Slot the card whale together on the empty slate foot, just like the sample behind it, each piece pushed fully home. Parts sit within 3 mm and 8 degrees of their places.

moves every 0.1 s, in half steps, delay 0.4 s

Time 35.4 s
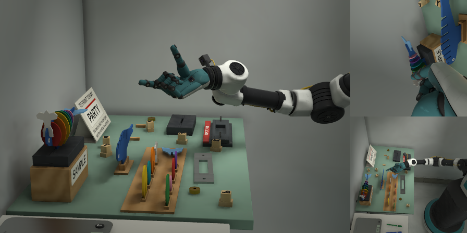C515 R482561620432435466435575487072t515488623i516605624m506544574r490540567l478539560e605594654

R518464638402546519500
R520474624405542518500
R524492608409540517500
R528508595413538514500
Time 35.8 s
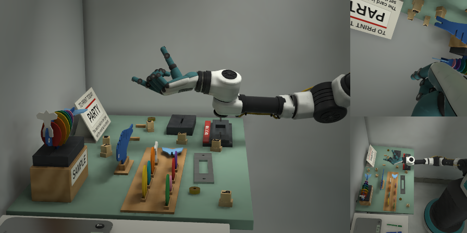C515 R478566655428437531430561463072t515488623i516605624m506544574r490540567l478539560e606593655

R531522581416538511500
R531530564420536510500
R530538547425534508500
R529540531430532505500
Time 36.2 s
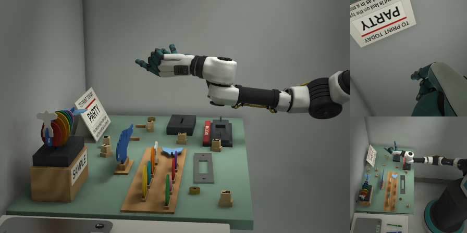C515 R482564683450468581414526457072t515488623i516605624m506544574r490540567l478539560e603590655

R527540520436530501500
R526538509439526500500
R527538501444524497500
R525534494450522497500
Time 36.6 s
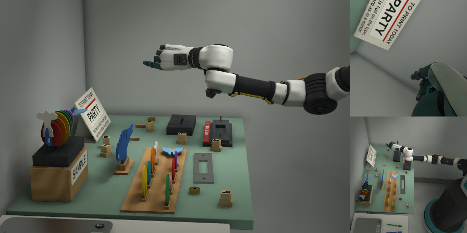C515 R489574698475520595403499475072t515488623i516605624m506544574r490540567l478539560e599586656

R522532491457520496500
R519526488461518495500
R520520486468514495500
R518516485472512496500
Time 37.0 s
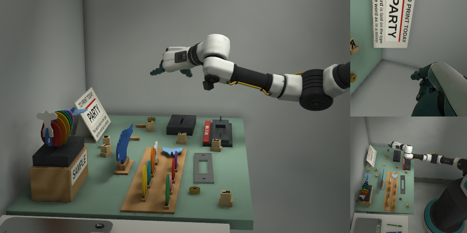C515 R495584700491556582400493494072t515488623i516605624m506544574r490540567l478539560e597584656

R515512486478510497500
R512508489482508496500
R510504491488506498500
R506500494
